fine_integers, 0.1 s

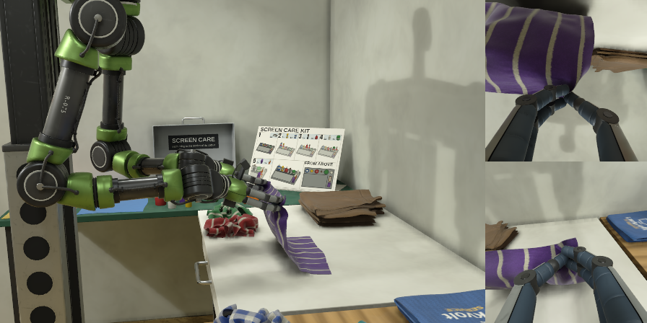R 489 -129 985, 94 1 -35, 1 -100 0, 0, tips 0 -5 145, 12 2 146, -12 6 147. L 487 101 986, 94 0 -35, 0 100 0, 0, tips 0 5 145, 12 -4 145, -12 -6 146. Base. Camera 230 -1441 1326, 13 98 -17, 99 -13 -2
48856,-12853,98544,-25791,-52,-17823,0,0,-524,14497,1152,170,14599,-1151,556,14697,48742,10055,98601,-22,19281,38,0,0,543,14467,1152,-391,14469,-1151,-562,14622,0,0,0

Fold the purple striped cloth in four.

46101,-12894,96979,-26082,22,-17550,0,0,2600,12290,1151,-2218,13131,-1152,-2057,13125,45987,10023,97038,-52,19530,-5,0,0,-2507,12338,1151,1561,13284,-1152,2054,13099,4,8,-1
